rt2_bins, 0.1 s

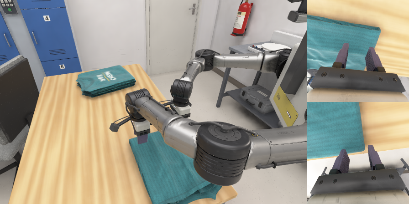R 489 38 73, 0 0 -100, 58 -81 0, 48. L 623 202 99, 0 0 -100, 58 -82 0, 44. Base. Camera 448 670 622, 21 -79 -58, -97 -26 0

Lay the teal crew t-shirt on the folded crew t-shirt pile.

0 128 128 128 128 128 128 125 134 121 124 128 128 128 136 128 128 128
